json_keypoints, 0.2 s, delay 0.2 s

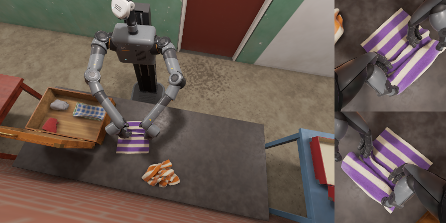R 601 -15 819, -72 5 -69, 68 22 -69, 54, tips 17 11 123, 27 82 125, 6 82 124, -16 82 121. L 595 138 820, -71 -14 -70, -71 19 68, 55, tips 17 -11 123, 27 -82 125, 6 -82 125, -16 -82 121. Base. Camera 930 286 1999, -39 -1 -92, -9 100 3
{"right": {"points": [687.1, -20.2, 902.4, 575.4, -22.9, 845.0, 626.3, -6.3, 793.3], "thumb": [17.0, 11.4, 123.2], "index": [26.8, 82.3, 124.6], "middle": [5.6, 82.3, 124.3], "ring": [-15.7, 82.1, 120.7]}, "left": {"points": [679.3, 154.2, 903.7, 568.3, 144.7, 845.6, 621.1, 130.4, 794.9], "thumb": [16.8, -11.0, 123.5], "index": [26.7, -82.0, 124.7], "middle": [5.6, -82.3, 124.7], "ring": [-15.8, -82.4, 120.6]}, "base": [0.0, 0.0, 0.000]}

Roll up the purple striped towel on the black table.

{"right": {"points": [673.0, -13.8, 935.8, 575.2, -25.2, 857.8, 633.3, -4.4, 817.0], "thumb": [17.1, 10.8, 123.2], "index": [26.9, 82.2, 124.7], "middle": [5.6, 81.9, 124.4], "ring": [-15.9, 82.7, 121.4]}, "left": {"points": [667.1, 143.8, 936.8, 568.6, 144.7, 858.9, 628.6, 130.4, 818.0], "thumb": [16.7, -11.6, 123.3], "index": [26.9, -82.6, 124.1], "middle": [5.6, -81.9, 124.7], "ring": [-15.9, -82.5, 120.5]}}
